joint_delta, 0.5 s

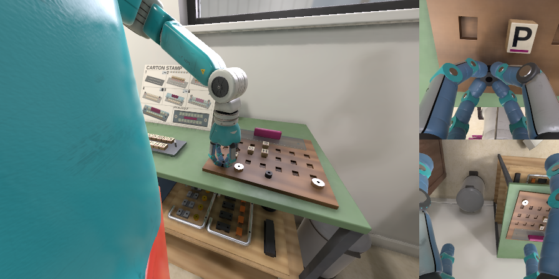R joints 99 38 -52 83 102 -115 -19, 450 -108 410, -1 0 -100, 0 100 0, 126, tips 0 -73 123, 72 0 123, 0 72 123, -72 0 123. L joints 63 78 -94 126 -111 60 62, 322 341 29, 0 0 -100, 100 -6 0, 11, tips 0 11 123, 11 0 123, 0 -13 123, -13 0 123. Torso joints 474. Base. Head 60 30. Camera 122 78 292, 43 75 -50, 87 -50 0

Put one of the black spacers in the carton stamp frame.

R500500500500500500500500 L508663517584560496406489t500488493i484500491m500518490r517500491 B500500500
